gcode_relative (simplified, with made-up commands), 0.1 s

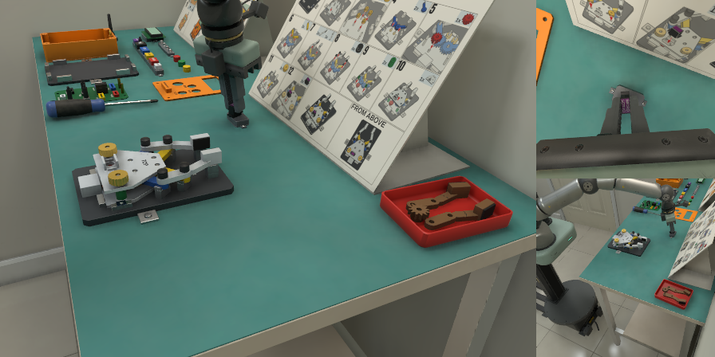R 704 341 37, 17 8 -98, 45 -89 0, 11. Camera 410 -401 363, 38 77 -52, 90 -43 3

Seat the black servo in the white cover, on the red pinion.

G91 G1 X0.0 Y0.0 Z2.6 A0.0 B0.0 C0.0 S0.3
